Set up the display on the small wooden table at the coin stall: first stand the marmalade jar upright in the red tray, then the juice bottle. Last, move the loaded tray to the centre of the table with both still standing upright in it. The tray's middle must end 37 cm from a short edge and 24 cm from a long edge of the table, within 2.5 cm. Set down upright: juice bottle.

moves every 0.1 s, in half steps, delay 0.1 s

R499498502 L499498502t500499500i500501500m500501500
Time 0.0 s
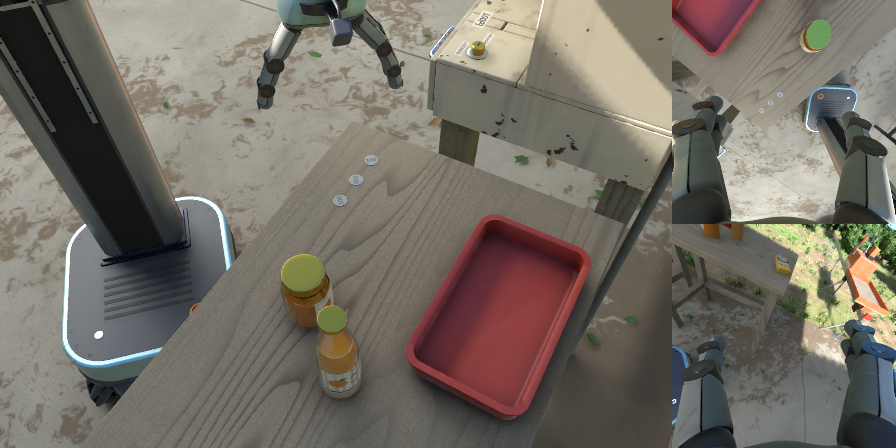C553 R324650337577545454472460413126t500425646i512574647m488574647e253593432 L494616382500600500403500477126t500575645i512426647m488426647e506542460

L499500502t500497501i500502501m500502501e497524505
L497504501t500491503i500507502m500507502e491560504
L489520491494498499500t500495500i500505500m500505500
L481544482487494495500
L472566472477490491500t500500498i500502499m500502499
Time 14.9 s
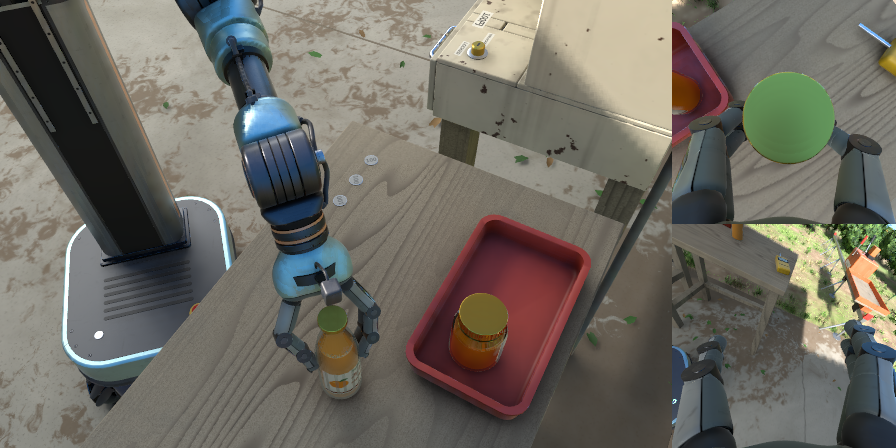C553 R324650337577545454472460413126t500425646i512574647m488574647e253593432 L492670327519587454407500463044t500532645i512472646m488471646e456610429

L522454534500490500500
L541446549500484500500
L555446560500480500500
L566454565498476499500
L575464565498476499500
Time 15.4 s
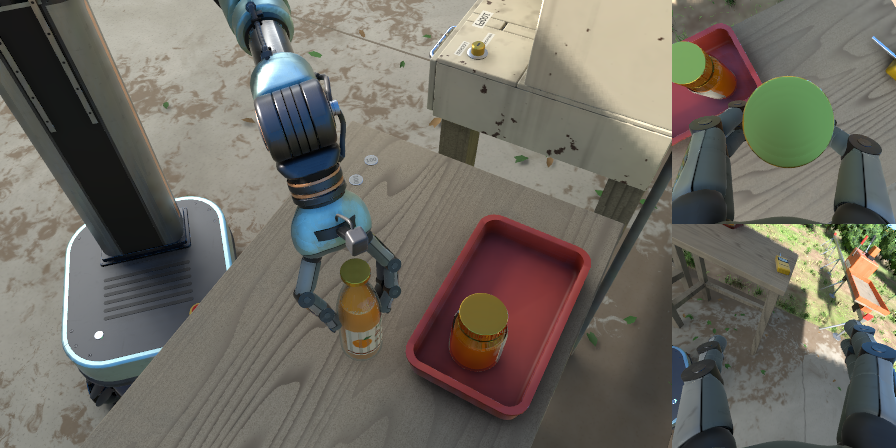C553 R324650337577545454472460413126t500425646i512574647m488574647e253593432 L499660335523587456411500455044t500532645i512472646m488471646e464608439

L585470564500474500500
L586474555500474500500
L593480550500474500500
L595488544500476500500
L599492537500476500500
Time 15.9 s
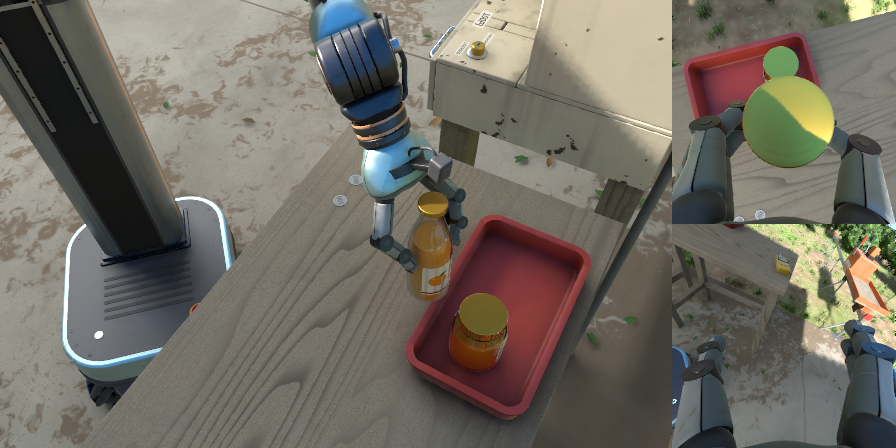C553 R324650337577545454472460413126t500425646i512574647m488574647e253593432 L521652351532586462423500436044t500532645i512472646m488471646e480598450

L596494526501476498500
L579498512501480498500
L566500506501484498500
L543498502498490499500
L525496501498494499500
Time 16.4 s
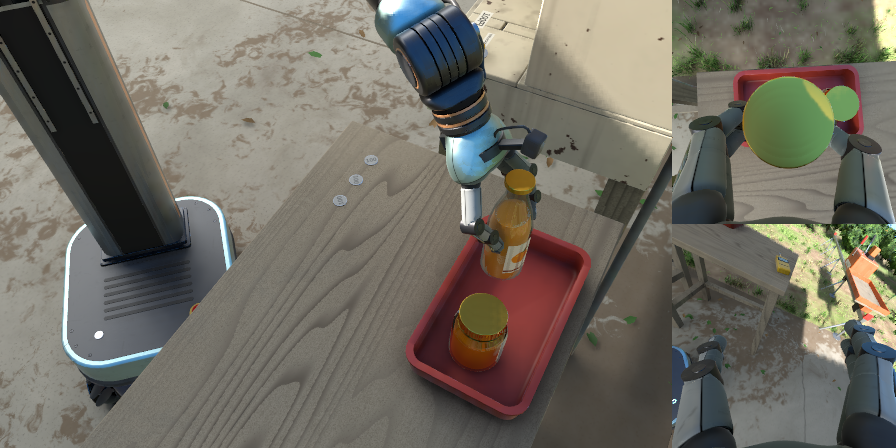C553 R324650337577545454472460413126t500425646i512574647m488574647e253593432 L547653358539587470439500421044t500532645i512472646m488471646e486592445

L508496502
L499496502501498498500
L496496502
hold
hold
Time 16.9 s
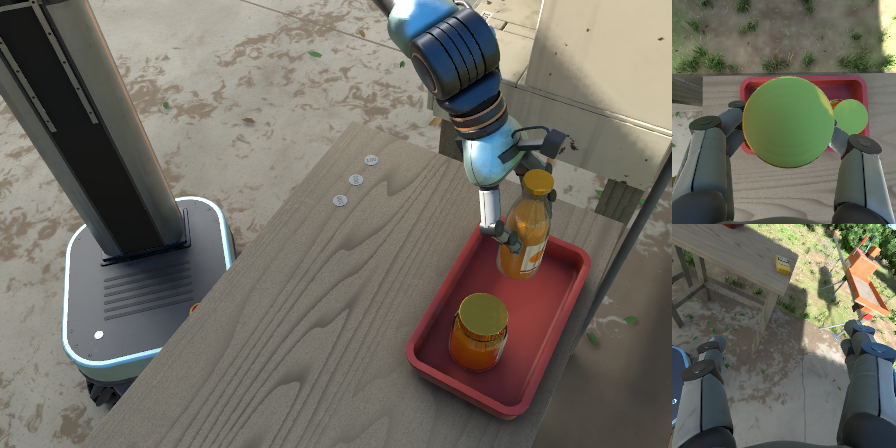C553 R324650337577545454472460413126t500425646i512574647m488574647e253593432 L551653358541587471442500419044t500532645i512472646m488471646e486592442

hold
hold
L496492502
hold
hold
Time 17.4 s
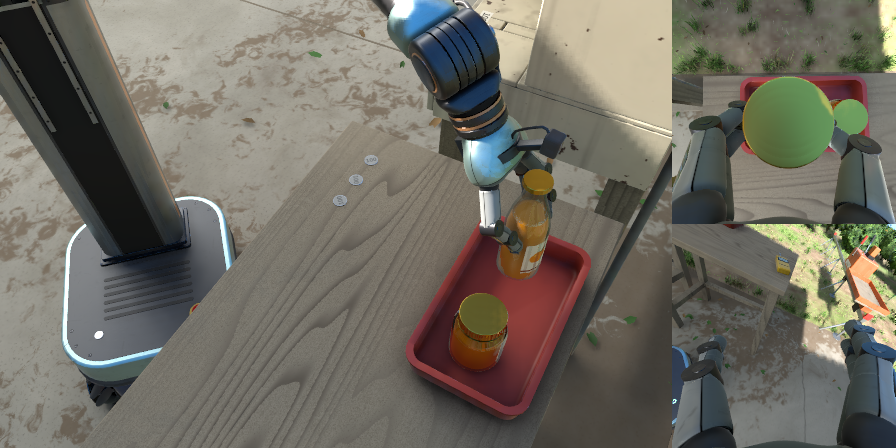C553 R324650337577545454472460413126t500425646i512574647m488574647e253593432 L551653358541587471442501419044t500532645i512472646m488471646e486592443

L499496502
hold
L497502501
L496512502
L496526502
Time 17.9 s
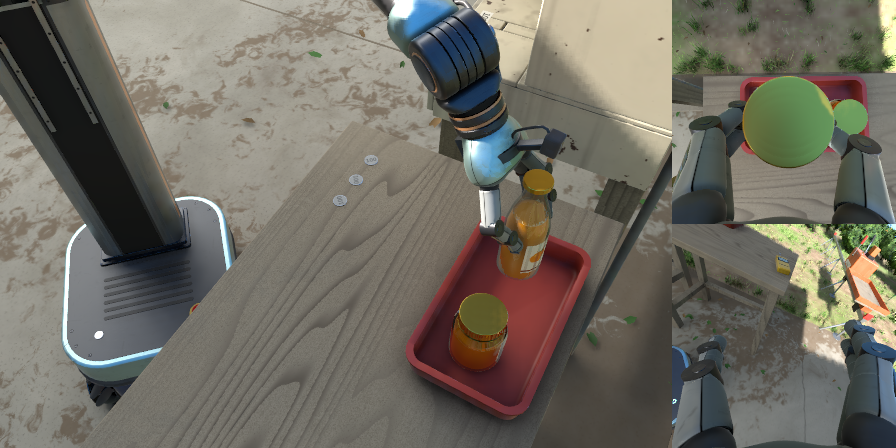C553 R324650337577545454472460413126t500425646i512574647m488574647e253593432 L551653358541587471442501419044t500532645i512472646m488471646e486592442

L499538502
L499544502
L499542502
L496534502
L496524502
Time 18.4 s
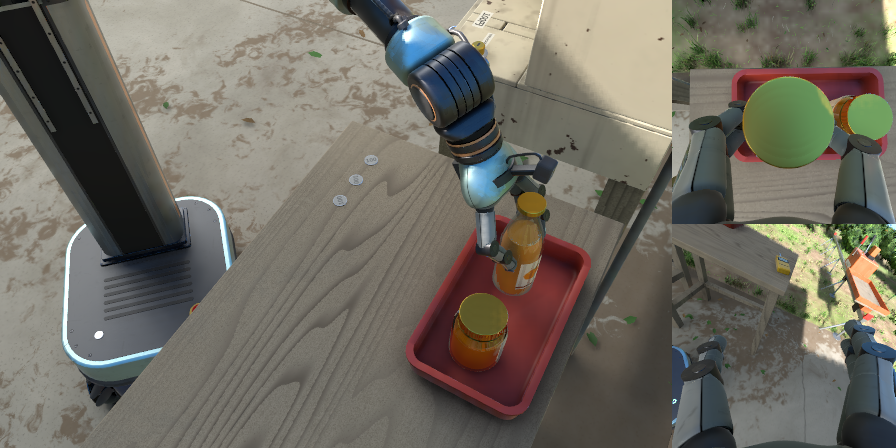C553 R324650337577545454472460413126t500425646i512574647m488574647e253593432 L551664358541587471442501419044t500532645i512472646m488471646e482595438

L497516501
L499510502
L501502503t500486497i500511498m500511498
Lt500500501i500501500m500500501
L498498503t500502500i500499500m500499500
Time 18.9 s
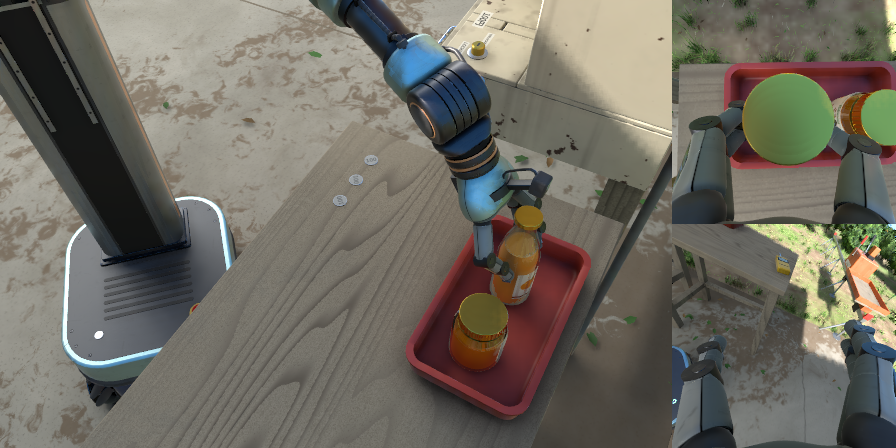C553 R324650337577545454472460413126t500425646i512574647m488574647e253593432 L551669358541586471442501419044t500532645i512472646m488471646e480596436

Lt500502500i500497500m500497500
Lt500503499i500497499m500496499
Lt500507500i500490500m500491500
Lt500511500i500487500m500488500
Lt500508500
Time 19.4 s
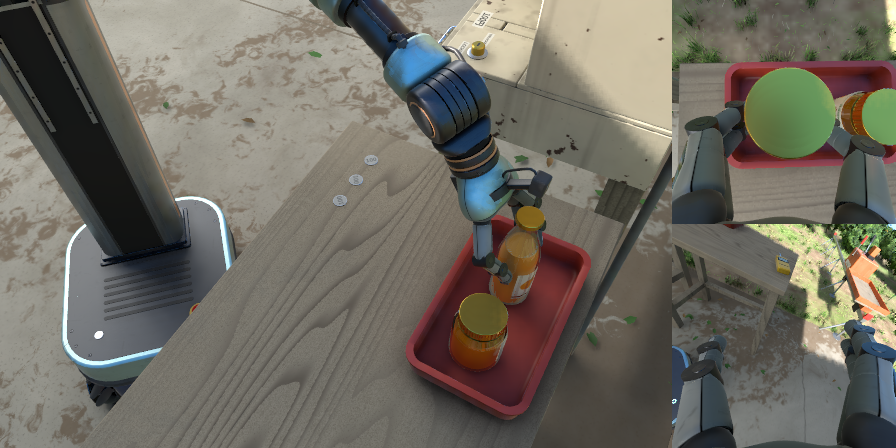C553 R324650337577545454472460413126t500425646i512574647m488574647e253593432 L551669358541587471442501419054t500537645i512467646m488466647e480596436

hold
hold
hold
hold
L493496508500502500500
L489494514500504500500
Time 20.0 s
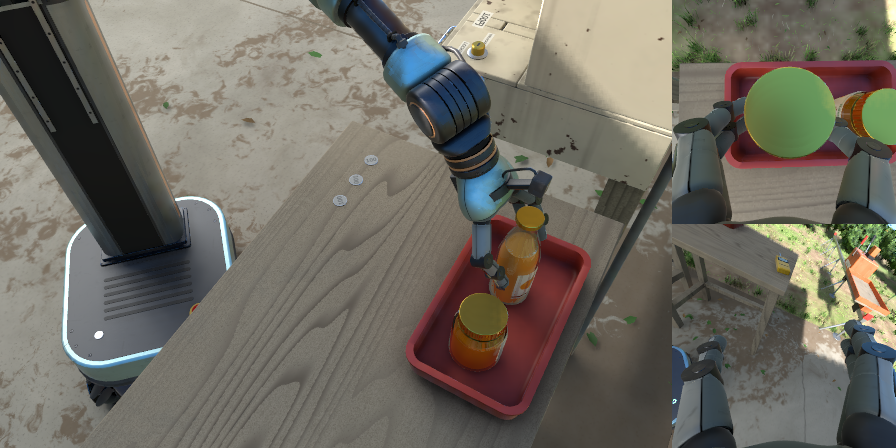C553 R324650337577545454472460413126t500425646i512574647m488574647e253593432 L551669358541587471442501419072t500545645i512456646m488456647e480596436

L486494520502512497500
L486492520506522494500
L483494520507530492500
L482494522507534492500t500497500i500503500m500503500
L480496523510538492500t500495500i500504500
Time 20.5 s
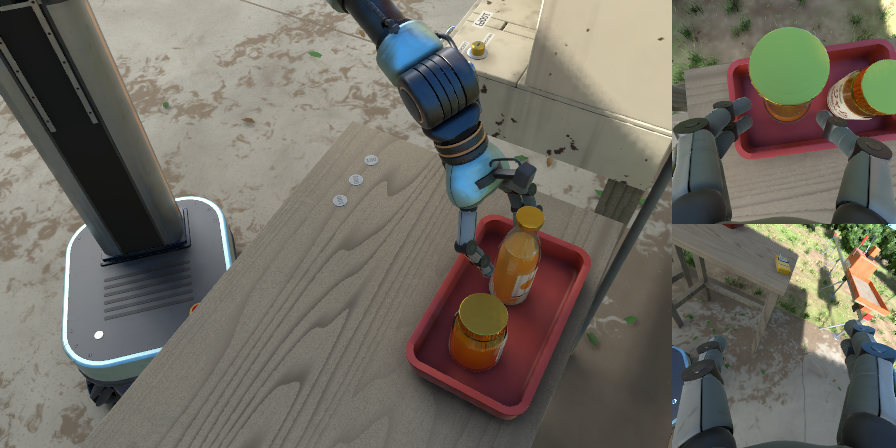C553 R324650337577545454472460413126t500425646i512574647m488574647e253593432 L547668362540586468430506428072t500545645i512456646m488456647e482596445

L481494521510538492500t500497500i500503500m500503500
L477496519508536491500t500497500i500503500m500503500
L477498519508536491500t500489499i500508499m500509499
L475500515510536492500t500495500i500505500m500505500
L474502513510536492500t500495500i500505500m500505500
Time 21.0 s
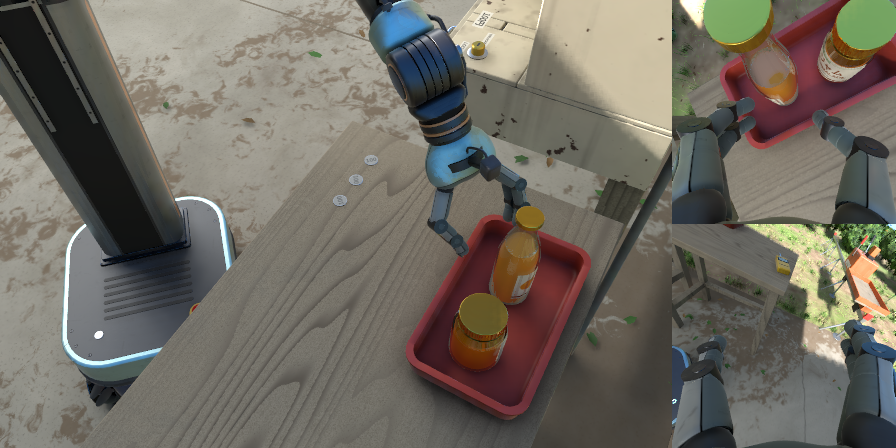C553 R324650337577545454472460413126t500425646i512574647m488574647e253593432 L542667367535586462412517456061t500539645i512461646m488461647e484594456

L473504503508536491500i500501500m500501500
L474504496508536491500t500493499i500505499m500505499
L476506490510536492500t500497500i500503500m500503500
L480506486510536492500t500496501i500504501m500505501
L483504481508536491500t500497501i500504501m500504501
